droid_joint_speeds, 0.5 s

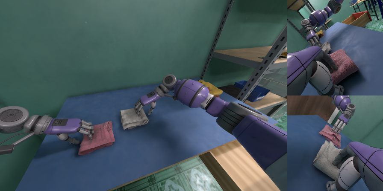R joints 93 42 -56 74 112 -75 -71, 566 -142 802, 0 23 -97, 0 97 23, 42, tips 15 18 124, 21 75 125, 4 76 125, -12 76 122. L joints 103 59 -80 94 126 -58 -71, 498 157 802, 1 -23 -97, -1 97 -23, 42, tips 15 -19 124, 21 -75 125, 4 -76 125, -13 -76 122. Torso joints 303. Base. Head -17 36. Camera 201 -26 1201, 78 -24 -58, -30 -95 0

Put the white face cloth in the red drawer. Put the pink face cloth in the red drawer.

[-0.02, 0.00, 0.01, 0.01, 0.01, 0.02, 0.00, 0.77, 0.002, 0.031, -0.005, 0.000, -0.019, -0.003, 0.000, -0.011, -0.002, 0.000, -0.014, 0.000, -0.02, -0.01, 0.01, 0.00, 0.01, 0.01, -0.01, 0.76, 0.002, -0.031, -0.005, 0.000, 0.017, -0.001, 0.000, 0.010, -0.001, 0.000, 0.013, 0.000, 0.000, 0.001, 0.000, 0.001, 0.00, 0.00]
